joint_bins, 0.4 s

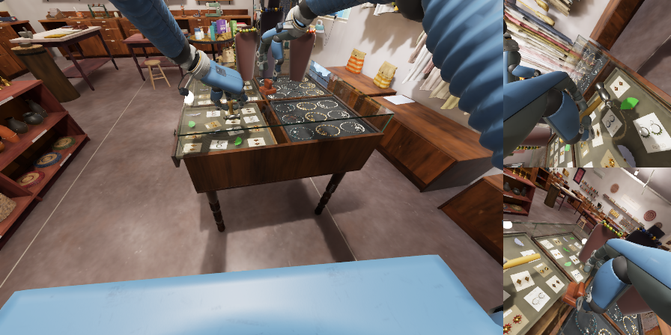R joints 121 2 12 42 10 -34 -33, 1015 -164 246, 20 4 -98, 89 42 20, 78, tips 27 23 198, 41 127 200, 11 127 200, -19 64 107. L joints 132 -13 -2 77 -107 42 46, 850 30 141, 44 0 -90, -10 99 -4, 2, tips 29 -53 175, 33 -94 177, 11 -69 104, -18 -66 93. Torso joints 215. Camera 104 -7 512, 69 -5 -72, -8 -100 0

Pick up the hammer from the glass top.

128 128 128 128 128 128 128 129 128 128 128 128 128 128 128 128 128 128 128 128 132 127 126 128 126 131 132 0 128 128 128 128 128 128 128 126 127 128 126 126 128
